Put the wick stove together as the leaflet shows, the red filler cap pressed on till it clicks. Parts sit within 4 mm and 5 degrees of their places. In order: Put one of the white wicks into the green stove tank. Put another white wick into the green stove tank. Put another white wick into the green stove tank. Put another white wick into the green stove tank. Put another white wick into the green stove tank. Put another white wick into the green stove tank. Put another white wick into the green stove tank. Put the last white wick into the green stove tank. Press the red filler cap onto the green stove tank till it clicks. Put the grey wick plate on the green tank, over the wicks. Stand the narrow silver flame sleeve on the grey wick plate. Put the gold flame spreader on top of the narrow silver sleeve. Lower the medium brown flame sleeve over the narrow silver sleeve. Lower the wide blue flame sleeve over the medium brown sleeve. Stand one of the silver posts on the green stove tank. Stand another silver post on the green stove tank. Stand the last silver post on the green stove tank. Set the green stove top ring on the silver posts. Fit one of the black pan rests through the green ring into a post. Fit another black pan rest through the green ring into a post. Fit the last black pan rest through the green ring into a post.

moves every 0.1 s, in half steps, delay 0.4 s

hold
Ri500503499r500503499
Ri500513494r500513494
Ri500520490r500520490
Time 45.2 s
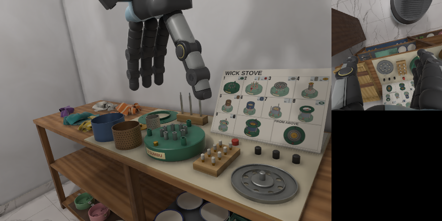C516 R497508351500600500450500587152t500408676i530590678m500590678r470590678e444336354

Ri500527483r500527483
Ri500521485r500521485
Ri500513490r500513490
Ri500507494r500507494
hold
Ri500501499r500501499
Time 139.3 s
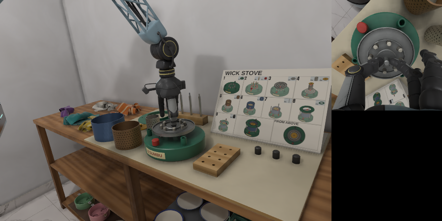C516 R499564458500600504490496599015t500479675i530596676m500518678r470595676e435407418

R500478500i500511491r500511491
R500468500i500508494r500507494
R500464500r500504497
R500472500i500502498
hold
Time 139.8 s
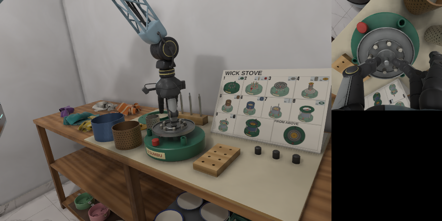C516 R499563459500600505490496599028t500473676i530618662m500524678r470619661e434406417

hold
hold
hold
R500486500t500498500m500502500
R497474508498498500500t500495500m500506500
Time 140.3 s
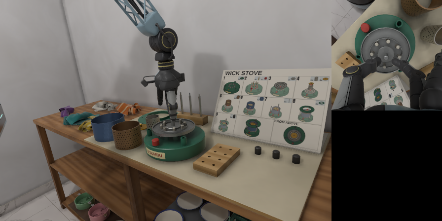C516 R499557459501600505489495599028t500473676i530624657m500524678r470625657e431403416

R481476537t500491500m500509500
R465492569498496500500t500489500m500511500
R455506592498496502500t500488500m500511501
R455512596498496502500t500488500m500511500e475518563
R453514595498498500500t500488500m500511500e474520565
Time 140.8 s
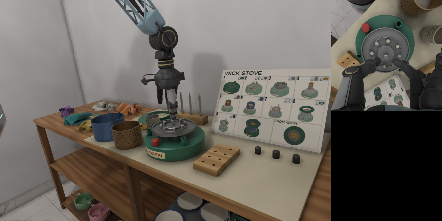C516 R499555459500600504489496599032t500471676i530624657m500526678r470625657e430402416

R452518597498498500500t500488500m500512500
R452520597498496500500
R455522596
R456526590498496500500
R461530580498496500500
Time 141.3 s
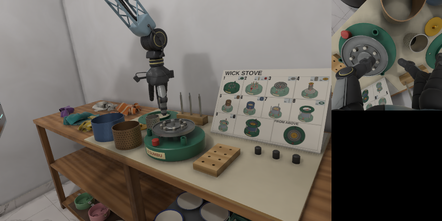C516 R487556482500600502486498599068t500453676i530624657m500545678r470625657e423406431

R475534548
R489532518
R500520500
hold
hold
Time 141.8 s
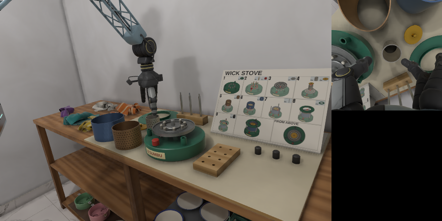C516 R476563505500600499483500599081t500447676i530624657m500551678r470625657e419414445

hold
hold
R498514498
R496528497
R496538497
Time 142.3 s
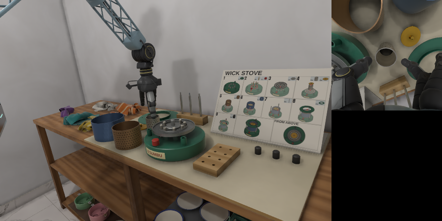C516 R475566506500600500483500599081t500447676i530624657m500551678r470625657e420415445

R500534500
R500522500
hold
hold
hold
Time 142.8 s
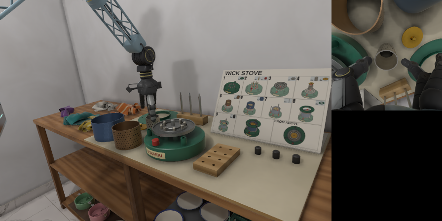C516 R475571505500600500483500599081t500447676i530624657m500551678r470625657e422418447

hold
Rt500503500m500497500
Rt500507500m500493500
Rt500510500m500490500
Rt500503500i500500501m500495500
Rt500511498i500496503m500484497r500497502
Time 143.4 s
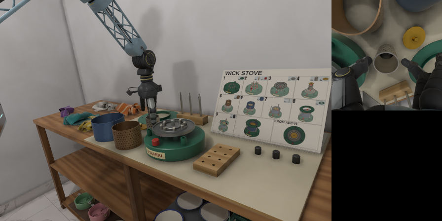C516 R475574505500600500483500599081t500447676i530624657m500551678r470625657e422419447

Rt500518496i500493506m500474493r500494505
Rt500520496i500493506m500471493r500493506
Rt500520496i500492506m500473493r500492506
R500490500t500517497i500492506m500476495r500492506
R500474500t500515498i500492505m500479496r500492506
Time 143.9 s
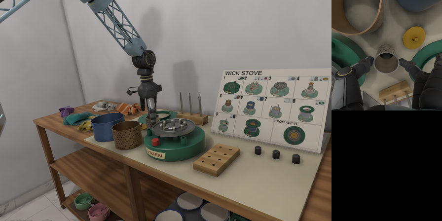C516 R475574505500600500483500599062t500455676i530622659m500541678r470622659e422419447

R503446496t500514498i500492505m500481496r500492505e478468484
R506414489t500512499i500492505m500482497r500492505
R515402470t500511498i500492505m500484497r500493504
R529408440i500492505r500493504
R541426418t500510498i500491504m500485497r500494503
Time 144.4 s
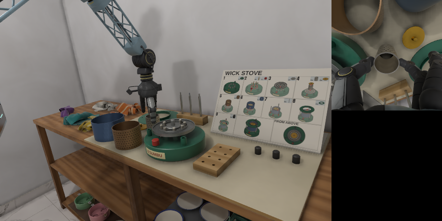C516 R475570505500600500483500599061t500456675i530610668m500541678r470611668e421416446

R547436409i500494503r500495502
R548444403t500509499i500496502m500486498r500496502
R548448401i500498501r500496502
R550452399
R550456399e501472447
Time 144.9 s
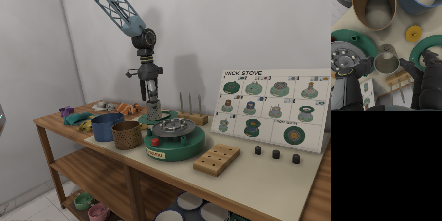C516 R480551495500600501483499599062t500456676i530599674m500541678r470601674e418405435

R545480408
R536518425
R525546452
R512552478r500499500
R503536496
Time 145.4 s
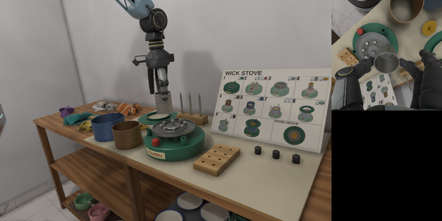C516 R494537467500600501483499599062t500456676i530594676m500541678r470595676e420395416

hold
hold
hold
hold
R500506498
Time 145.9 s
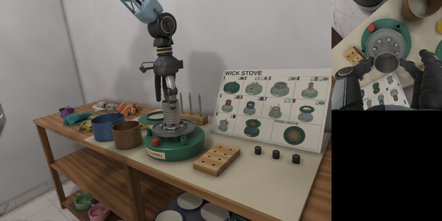C516 R498546459500600500483500599062t500456676i530594676m500541678r470594677e425398416

R501512496502498498500
R501518496
R500518498502500500500
R500520500
R500518500
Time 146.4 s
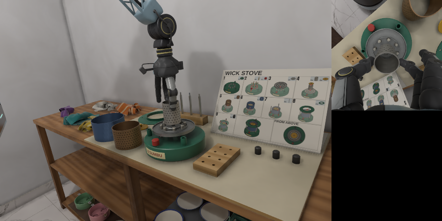C516 R498547459500600500483500599062t500456676i530594676m500541678r470594676e426399416

hold
R500504500
hold
hold
Rt500507499m500489498
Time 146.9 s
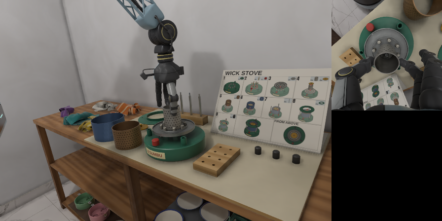C516 R499551459500600501483499598062t500456676i530594676m500541678r470594676e428400417

Rt500502500m500496500
Rt500499500m500501500
hold
Rt500499500m500501500
Rt500499500
Rt500497500m500503500
Rt500493500i500510495m500507500r500510495
Rt500491500i500517491m500508500r500519489
Rt500494500i500517490r500520488
Ri500516489r500518488
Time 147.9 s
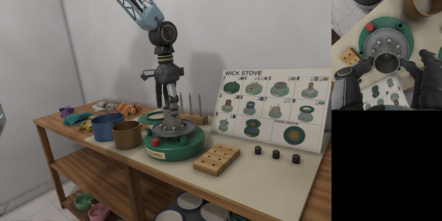C516 R499552459500600501483499598066t500454676i530594676m500544678r470594676e428401417

Ri500514490m500501500r500513491
Ri500510492r500508494
Ri500506495
R500498498r500501498
R500484498
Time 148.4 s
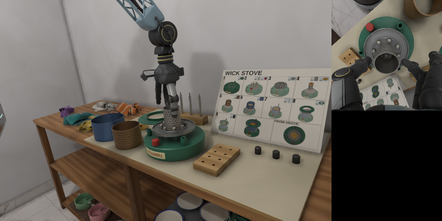C516 R499552459500600501483499598082t500446676i530618662m500551678r470620661e428401417

R500468500r500502498
R498458500
R500460500
R500476500
hold
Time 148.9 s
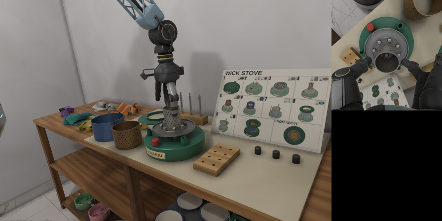C516 R499549458500600501483499598082t500446676i530625657m500551678r470620661e427399416

hold
R500482500t500502500m500498500r500502498
R497466504t500505500m500495500
R486456524t500509500m500492500
R469466547t500511500m500490500
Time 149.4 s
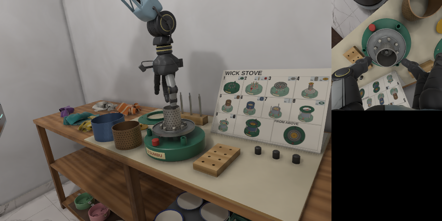C516 R498544458500600501483499598082t500446676i530625657m500551678r470623659e425397414

R457496574t500512500m500489500
R448528586t500512500m500488500
R445550592t500512500m500488500e489526563
R445554592t500512500m500488500
R444554590t500502499m500497499
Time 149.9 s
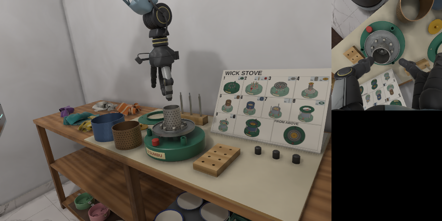C516 R493536467500600502483499598060t500457676i530625657m500541678r470622659e419394416

R444556588500500500500t500510498i500496504m500486496r500500499
R446556588t500503500i500500499m500497500r500503497
R445554590t500504500i500501499m500498501
R445554590t500503500i500501499m500497500r500504496
R444556588500500500500t500511497i500495504m500483494r500500499
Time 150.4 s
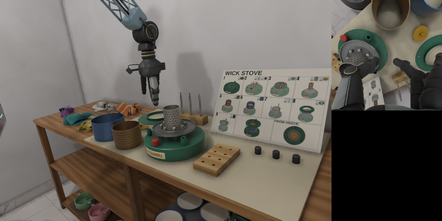C516 R479550490500600501483499599033t500470675i530624658m500526677r470621660e417402432

R446558588t500501501i500501500m500501501r500504496
R446560586r500503497
R452566579r500503497
R460570566e481558560
R477562539t500499500r500504496e490548545
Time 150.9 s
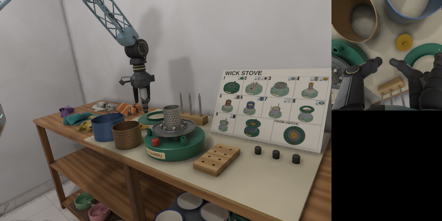C516 R465564513499600500483500599012t500478674i530621660m500514675r470617663e414414448

R490546512r500506495e500530524
R500524498e507514507
Re504504501
R500500500500500498500r500505496
Rr500505496
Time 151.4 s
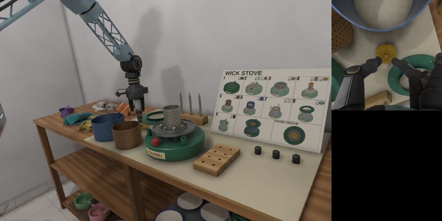C516 R456580526499600500483500599025t500475676i530625657m500523678r470616665e411427461

Rr500505496
R500506498r500504496
R500516498
R498524498r500503497
R500528498
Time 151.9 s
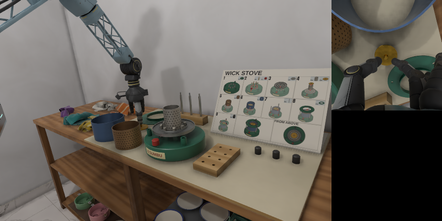C516 R457581526500600500483500599025t500475676i530625657m500523678r470622659e411427461

R500522500r500505496
hold
R500502500r500502498
hold
Rm500501500
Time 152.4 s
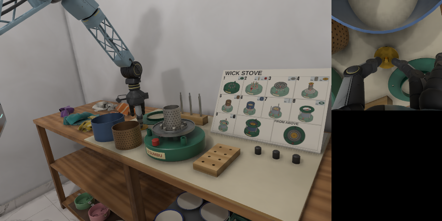C516 R457586526500600500483500599025t500475676i530625657m500523678r470623659e412431463

Rt500502500m500498500
Rt500505500m500495500
Rt500509500
Rt500505500m500495500
Rt500505500m500495500
Rt500505500m500495500
Rt500508497i500497502m500489495r500497502
Rt500515493i500493506m500478489r500493506
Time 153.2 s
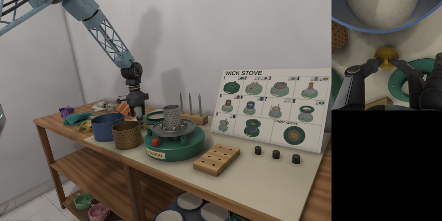C516 R457586526500600500483500599016t500480676i530625657m500519678r470625657e412431463

R500500500t500518491i500492506m500474486r500493506
R500486500t500516493i500492506m500476488r500492506
R500466498t500517493i500492506m500475488r500492506
R506434491i500492505m500474488r500492506
R514412478i500492505m500474487r500492505
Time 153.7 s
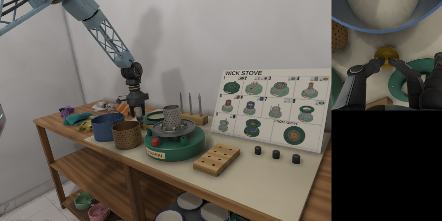C516 R457586526500600500483500599008t500483675i530620661m500514677r470620661e412431463

R528410454i500492505r500492505
R540420434i500492504m500474488r500492505
R548432421i500492504m500475488r500492505
R551436418i500493504r500493503
R553440416
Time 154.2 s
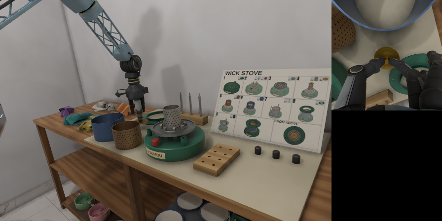C516 R458575524501600500483500599007t500483675i530609668m500514677r470609669e411423458

R554442414t500516493i500495503r500497501
R554444414r500497501
R553442416
R552442416
R552442416e502468445
